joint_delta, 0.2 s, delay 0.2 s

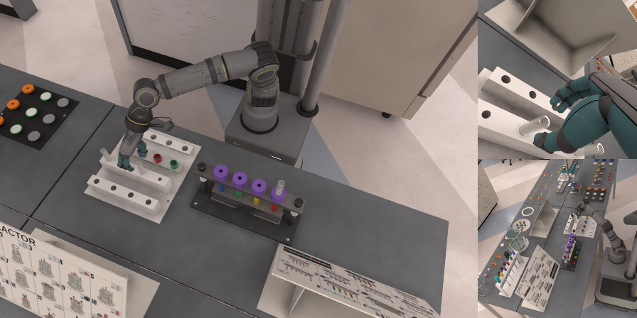R joints 157 -21 109 91 44 53 -42, 485 -234 140, 0 1 -100, 96 -29 -1, 40, tips 13 13 105, 20 66 105, 5 66 105. Torso joints 378. Base. Camera 830 205 990, -47 -17 -86, -38 93 2

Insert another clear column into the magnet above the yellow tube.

R502497512536519465475501t500500500i500500500m500500500 B500500500
